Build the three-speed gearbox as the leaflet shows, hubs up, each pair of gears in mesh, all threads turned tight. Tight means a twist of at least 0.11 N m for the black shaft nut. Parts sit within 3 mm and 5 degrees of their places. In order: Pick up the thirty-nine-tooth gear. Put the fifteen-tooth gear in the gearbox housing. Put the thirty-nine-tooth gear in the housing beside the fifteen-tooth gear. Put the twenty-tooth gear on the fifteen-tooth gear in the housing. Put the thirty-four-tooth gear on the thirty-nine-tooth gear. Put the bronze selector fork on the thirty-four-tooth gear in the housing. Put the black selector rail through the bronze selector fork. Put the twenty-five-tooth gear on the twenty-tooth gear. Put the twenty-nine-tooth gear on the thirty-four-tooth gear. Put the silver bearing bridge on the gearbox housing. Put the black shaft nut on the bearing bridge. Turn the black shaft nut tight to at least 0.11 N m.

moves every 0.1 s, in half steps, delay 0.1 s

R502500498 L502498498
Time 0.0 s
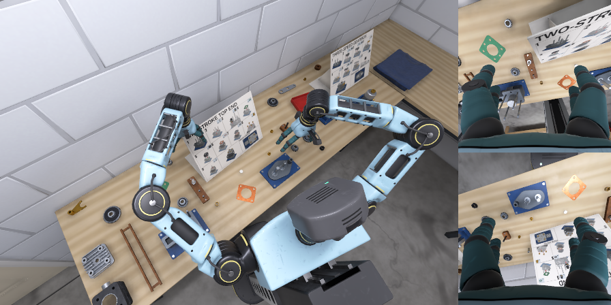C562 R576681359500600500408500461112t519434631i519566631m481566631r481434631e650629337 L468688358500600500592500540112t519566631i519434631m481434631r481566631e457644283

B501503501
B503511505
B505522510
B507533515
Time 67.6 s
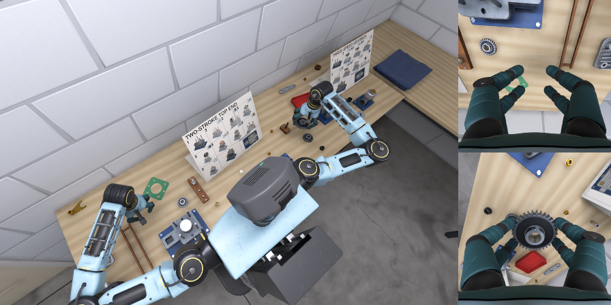C562 R597715401500600502405500532055t519465630i519536631m481536631r481464631e636670336 L419721290500600500424500435031t518524631i519477631m481476631r481524631e415670214

B500565500
B500561500
B500557500
B500552500
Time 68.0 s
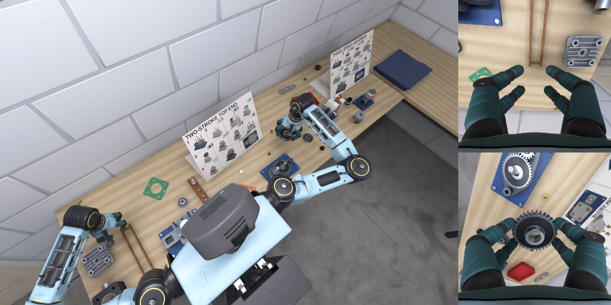C562 R575715385500600502405500531055t519465630i519536631m481536631r481464631e615670319 L397721274500600500424500435031t518524631i519477631m481476631r481524631e393670198

B500546499
B500540499
R504498500 B500533500
B500526500
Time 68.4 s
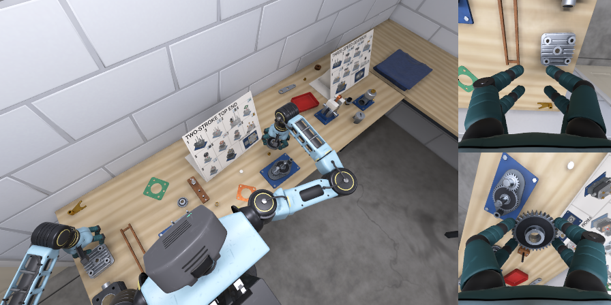C562 R561715374500600502405500532055t519465630i519536631m481536631r481464631e601670308 L383721263500600500424500435031t518524631i519477631m481476631r481524631e379670187

B500518500
B500511500
hold
hold
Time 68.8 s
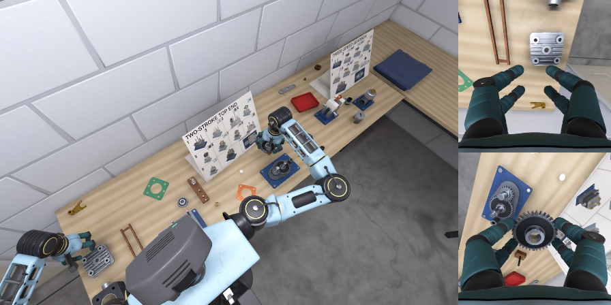C562 R557715371500600502405500532055t519465630i519536631m481536631r481464631e596670305 L378721260500600500424500435031t518524631i519477631m481476631r481524631e375670184

hold
hold
hold
R519500489500510500500
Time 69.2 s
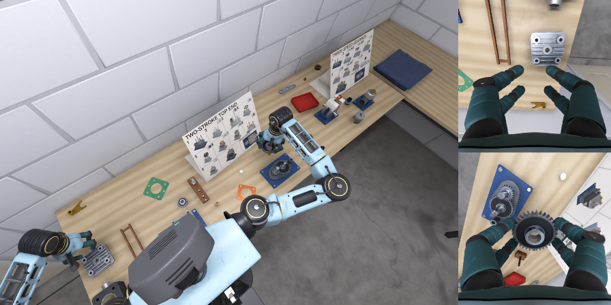C562 R557715371500600502405500532055t519465630i519536631m481536631r481464631e596670305 L379721260500600500424499435031t518524631i519477631m481476631r481524631e375670184

R543508483500522500500
R577518475500536500500
R598524470500546500500
R606528465500552500500e513498427
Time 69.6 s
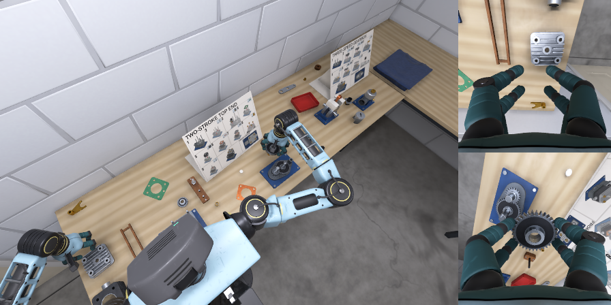C562 R567718368500600501411499546055t519465630i519536631m481536631r481464631e598669298 L379721260500600500424500435031t518524631i519477631m481476631r481524631e375670184

R600534466500552500500e510500433
R582548473500550500500e507506447
R563562480500546500500
R539566485500540500500
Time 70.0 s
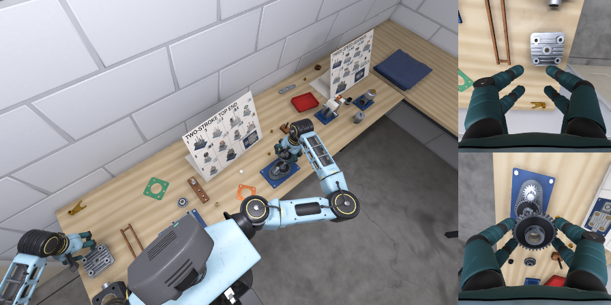C562 R581725364500600501428499569055t519465630i519536631m481536631r481464631e599670289 L379721260500600500424500435031t518524631i519477631m481476631r481524631e375670184

R521560491500532498500
R510540493500520498500
R504520496
R500504498502504500500
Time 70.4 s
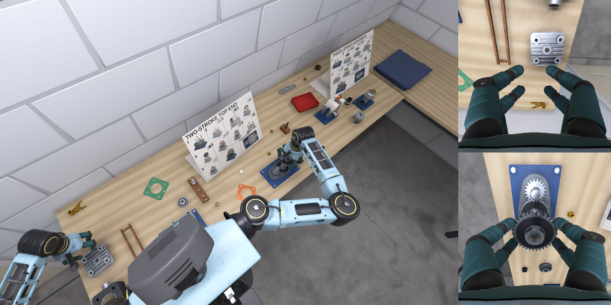C562 R584733363501600501438500579055t519465630i519536631m481536631r481464631e599670288 L379721260500600500424499435031t518524631i519477631m481476631r481524631e375670184

R500498498
hold
R500496498500500500500
R500498498
R500506498500506500500
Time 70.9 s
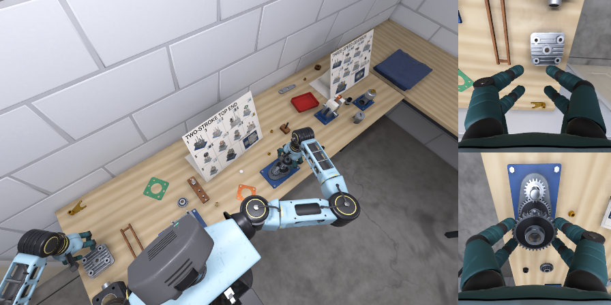C562 R584734363500600501439499579055t519465630i519536631m481536631r481464631e599670288 L379721260500600500424499435031t518524631i519477631m481476631r481524631e375670184

R500514498500512500500
R500522500500514500500
R500526500500514500500
R500526500e500506504
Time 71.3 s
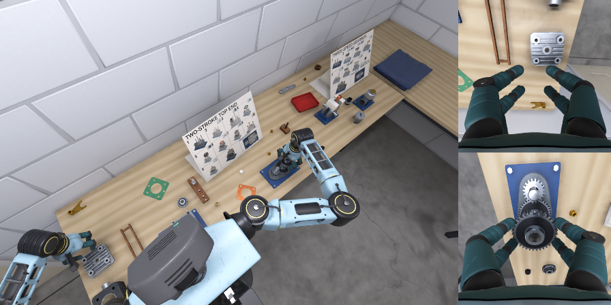C562 R584736363501600501443499582055t519465630i519536631m481536631r481464631e599670289 L379721260500600500424500435031t518524631i519477631m481476631r481524631e375670184

R500524498e500510504
R498528498
R498532498
R500538496
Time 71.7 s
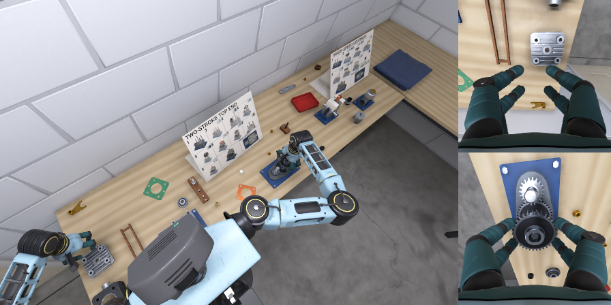C562 R584741363500600501446500584055t519465630i519536631m481536631r481464631e599671290 L379721260500600500424500435031t518524631i519477631m481476631r481524631e375670184

R500540498
R500536496
R500528498
R500520498
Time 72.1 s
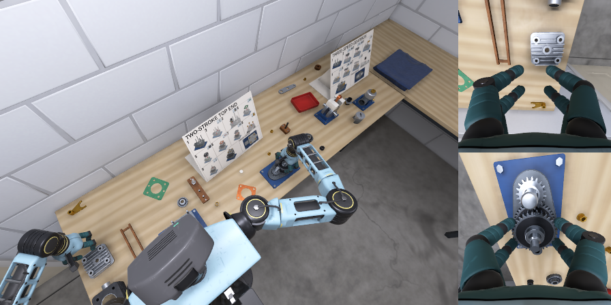C562 R584748363501600501446500584055t519465630i519536631m481536631r481464631e599672291 L379721260500600500424500435031t518524631i519477631m481476631r481524631e375670184

R500516498
R500510498
hold
hold
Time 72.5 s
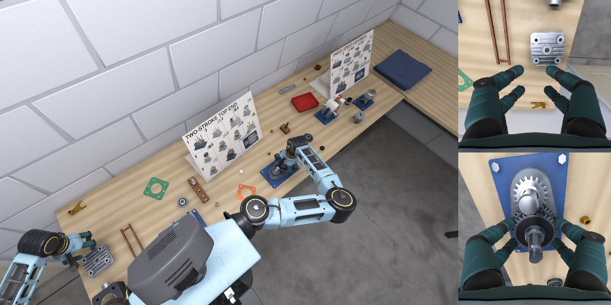C562 R584751363501600501446500584055t519465630i519536631m481536631r481464631e599672292 L379721260500600500424500435031t518524631i519477631m481476631r481524631e375670184

hold
Rt500517498i500473494m500472493r500527494 L485502509502500502500
R500498498t500506500i500491499m500490499r500509499 L465506524506500504500
Rt500499500i500501500m500501500r500499500 L443512544510500507500
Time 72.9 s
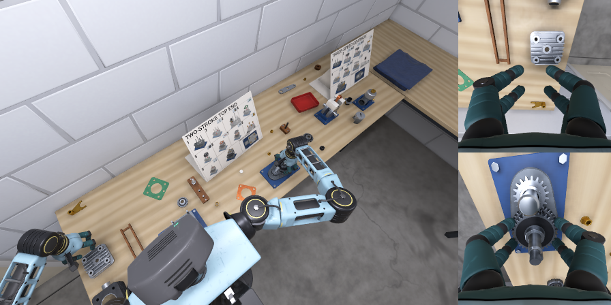C562 R584751363501600501446499584056t519464631i519536631m481536631r481464631e599672292 L377721261499600501424500435031t518524631i519477631m481476631r481524631e374670185

R500496498t500497500i500503500m500503500r500497500 L422518561513500511500
R500488498t500495500i500505500m500505500r500495500 L403522576517502515500
R500474498t499504500i500494500m500494500r500506500 L386524590519502517500
R500456498t499515499i500478497m500478497r500522497e501502488 L376526596521502519500
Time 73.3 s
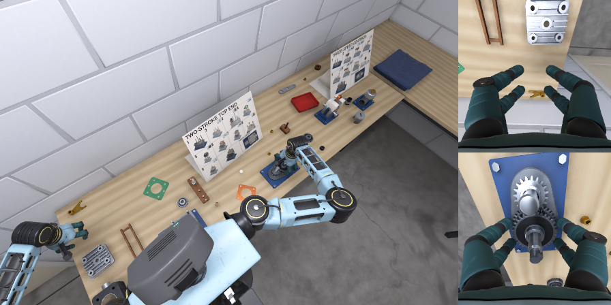C562 R584750363501600501446499584062t519461631i519539631m481539631r481461631e599671291 L363724273493599508424500435031t518524631i519477631m481476631r481524631e372669192

R498440498498496502500t500525495i500464491m500464491r500536491 L372526600521500519500e483492573
R494424498498478502500t500503500i500498500m500498500r500502500 L370528603523500519500e485494579
R488414497498458500500t500503502i500499502m500499502r500501502 L372530600523500521500
R468414496498436500500t500500503i500505504m500505504r500495504 L386542590521500521500
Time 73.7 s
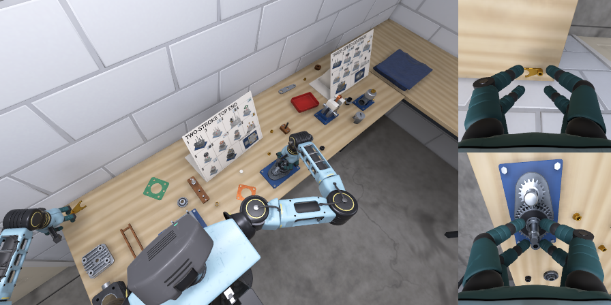C562 R583739363500600501438500579031t519474630i519522629m481522630r481479629e599671289 L342729290485597519424501435031t518524631i519477631m481476631r481524631e369668205

R443420494498422500500t500503501 L403556574519502519500
R411436494500408500500i500498500m500498500r500502500e497498522 L426574557519502517500
R385452493500396500500t500510497i500485495m500484495r500515495e496504536 L446586540517500515500
R365464493500388500500t500501500i500499500m500499500r500501500e492508557 L467582522515500513500
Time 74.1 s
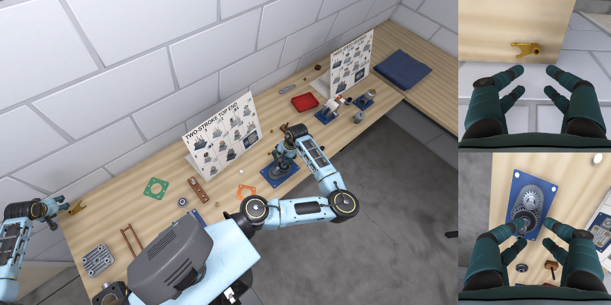C562 R571728363500600500409500542023t519479631i519519630m481519630r481482630e599670291 L329739301477593528423500436031t518524631i519477631m481476631r481524631e368672215

R357472491498382500500t500506499i500492498m500492498r500508498e487506573 L485568509511500509500
R353474491498382500500t500497501i500506502m500507502r500494502e483508583 L494544502
R357476491500384502500e476504588 L500524500504500504500
R369480490500394502500r500494502e472508588
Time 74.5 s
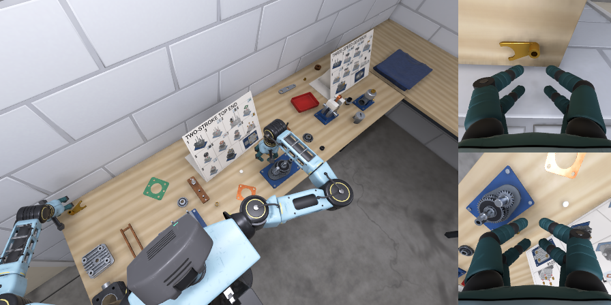C562 R548723362501600500402501479019t519481631i519517630m481517630r481483630e597671303 L327748303473591532423500436031t518524631i519477631m481476631r481524631e368676216

R385482491500408502500
R409486492500428502500
R433488494500446502500
R460492497500468502500
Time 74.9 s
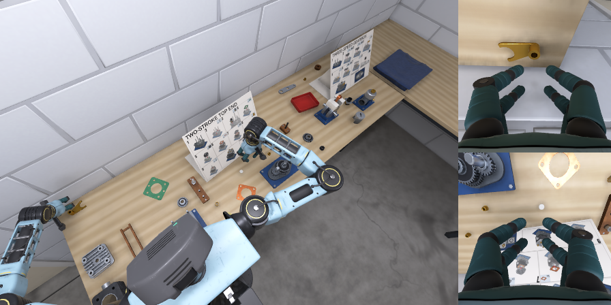C562 R532721361500600500421500439023t519480631i519519631m481520631r481480631e593672315 L327749303473590533423500436031t518524631i519477631m481476631r481524631e368676216

R480496497
R494498498500494500500
R500500498
hold
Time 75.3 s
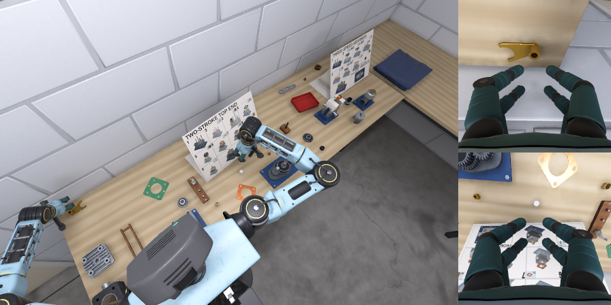C562 R529721361500600500426500433023t519480631i519519631m481520631r481480631e592672317 L327749303473590533423500436031t518524631i519477631m481476631r481524631e368676216

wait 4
R502500500
hold
hold
hold
R500498498 L500516500
L498532502500498500500
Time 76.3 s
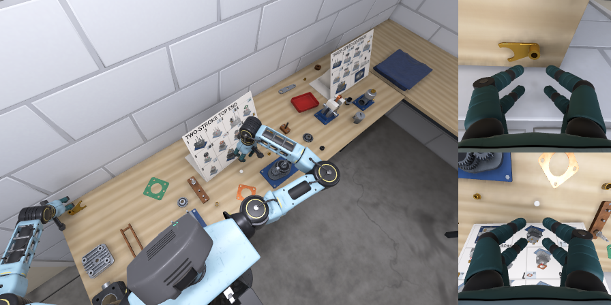C562 R529721361500600500426500433023t519480631i519519631m481520631r481480631e592672317 L327749303473590533423500436031t518524631i519477631m481476631r481524631e368676216

L498546502
L498546502
L500540500
L500530498
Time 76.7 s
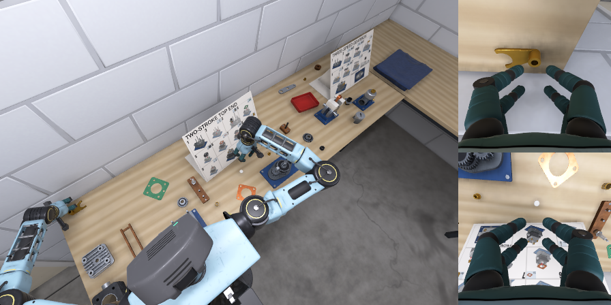C562 R529721361500600500426500433023t519480631i519519631m481520631r481480631e591672317 L326756303473591532424500435031t518524631i519477631m481476631r481524631e369679219

hold
L502508498
hold
Lt500494500i500505500m500505500r500495500
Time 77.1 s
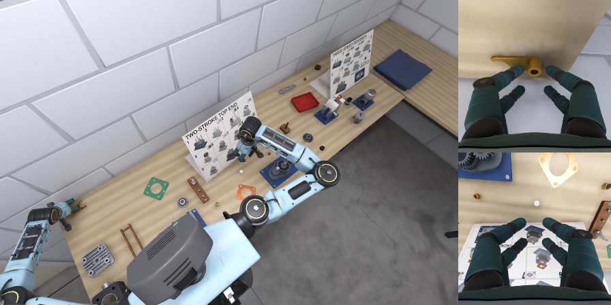C562 R529721361500600500426500433023t519480631i519519631m481520631r481480631e592672317 L326759303473591533424500435031t518524631i519477631m481476631r481524631e369680219

Lt500488500i500511500m500511500r500489500
Li500511500m500511500r500489500
Lt500497499i500505499m500505499r500495499
Lt500496497i500508496m500506497r500493497
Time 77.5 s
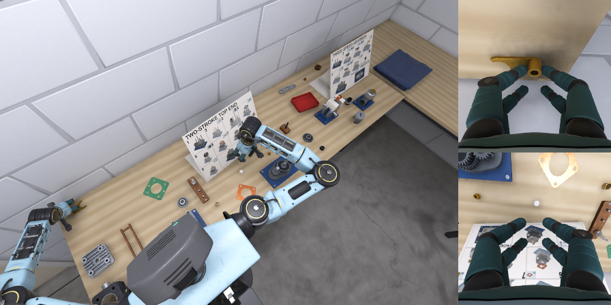C562 R529721361500600500426500433023t519480631i519519631m481520631r481480631e591672317 L326759303473591533424500435017t518516632i519483632m481485631r481515631e369680219

Lt500494496i500513494m500508495r500491495
L502498496i500512495m500508496r500492496
L511498489t500491498i500512496m500507498r500493498
L523498480r500497499
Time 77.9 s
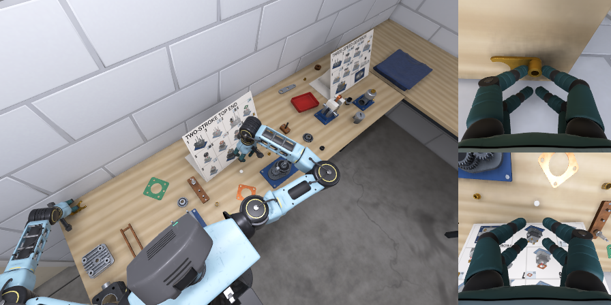C562 R529721361500600500426500433023t519480631i519519631m481520631r481480631e592672317 L326759303473591533424500435016t518516630i519484630m481492627r481507627e369680219

L532498472e498490466
L538498467t500492497e498486464
L538498467
L534500472
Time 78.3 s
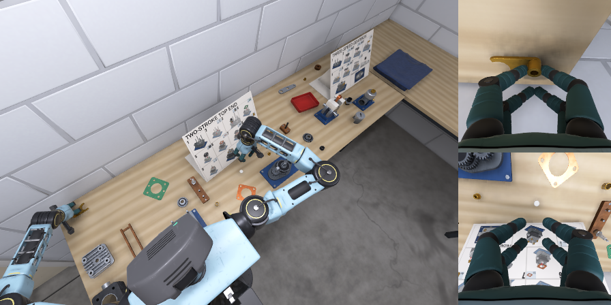C562 R529721361500600500426500433023t519480631i519519631m481520631r481480631e591672317 L331759299472590533424500435016t518515631i519483631m481493627r481507627e368678213

L525498480
L513498487
hold
hold
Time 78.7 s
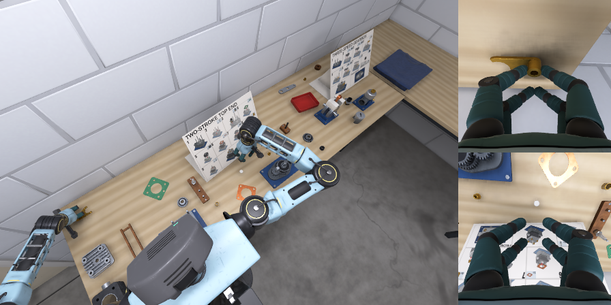C562 R529721361500600500426500433023t519480631i519519631m481520631r481480631e591672317 L335759296472590533424500435016t518515630i519483631m481493627r481507627e368678210

hold
Lt500495498i500510496m500501499
Lt500498500i500504499m500501500r500499500
Lt500501500i500499500m500499500r500501500
Lt500503500i500497500m500497500r500503500
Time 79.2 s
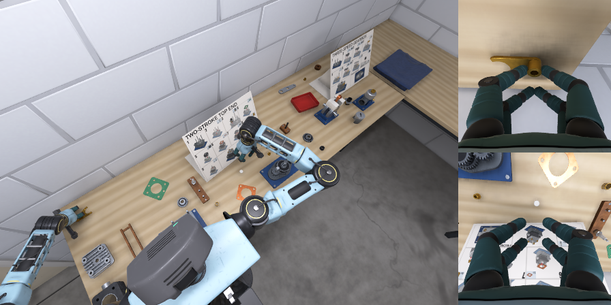C562 R529721361500600500426500433023t519480631i519519631m481520631r481480631e591672317 L335759296473590533424500435018t518517631i519483631m481493628r481507628e368678210

Lt500505500i500495500m500495500r500505500
Lt500508500i500492500m500488502r500512502
Lt500505500i500495500m500487503r500513503
Lm500489503r500511503
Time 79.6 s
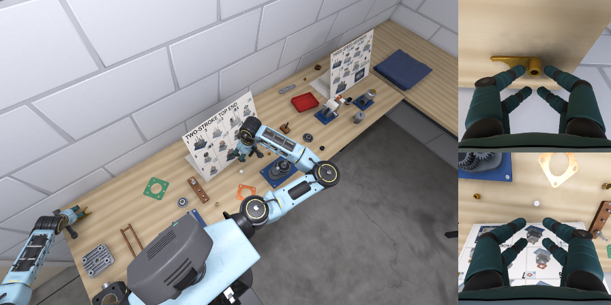C562 R529721361500600500426500433023t519480631i519519631m481520631r481480631e591672317 L335759296473590533424500435031t518523631i519476631m481484629r481516629e368678210

Lm500493502r500507502
Lm500496501r500504501
hold
L502488498
L500478498498500498500
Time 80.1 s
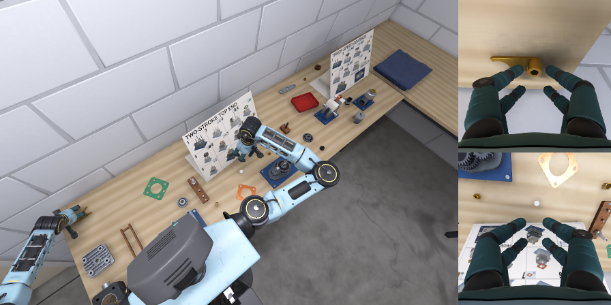C562 R529721361500600500426500433023t519480631i519519631m481520631r481480631e591672317 L335759296473591533424500435032t518524631i519476631m481477631r481523631e368678210

L498476500487500491500m500499500
L498480500475500480500
L496484502456498463500
L496484504445494451500
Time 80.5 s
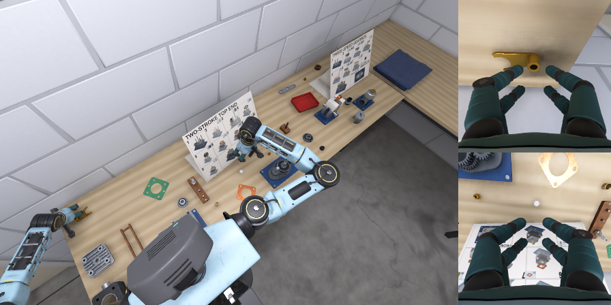C562 R529721361500600500426500433023t519480631i519519631m481520631r481480631e591672317 L334756296478594525424499435032t518524631i519476631m481476631r481523631e368677216

L502480504457464453500
L506478500476428467500e515498575
L507482492491398483500e506494532
L503486484498382494500e500492502
